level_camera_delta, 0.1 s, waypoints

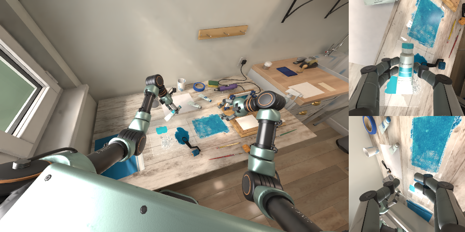R 264 498 423, -43 78 46, 26 60 -76, 30, tips 0 -24 145, 12 23 147, -12 23 146. L 3 576 492, 45 89 -7, 52 -32 -79, 26, tips 0 21 146, 12 -22 146, -12 -24 146. Base. Head 14 52. Camera 726, 0 79 61, 100 0 0

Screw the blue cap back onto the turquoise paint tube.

R560500460537504451501t500500500i500500500m500500500 L420520510487444522485t500484495i500513496m500513496 B500500500 E498501
